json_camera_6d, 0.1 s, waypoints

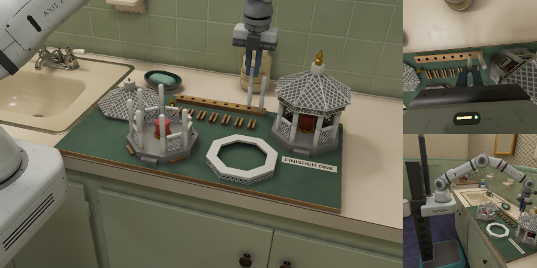R 139 -172 1091, -2 83 56, 96 18 -23, 11. Base. Camera 1413, 2 -83 -56
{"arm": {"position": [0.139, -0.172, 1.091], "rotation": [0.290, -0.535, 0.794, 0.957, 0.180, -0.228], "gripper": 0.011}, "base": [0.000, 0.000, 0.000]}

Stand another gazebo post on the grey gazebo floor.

{"arm": {"position": [0.102, -0.188, 1.046], "rotation": [0.288, -0.537, 0.793, 0.957, 0.182, -0.224], "gripper": 0.000}, "base": [0.000, 0.000, 0.000]}
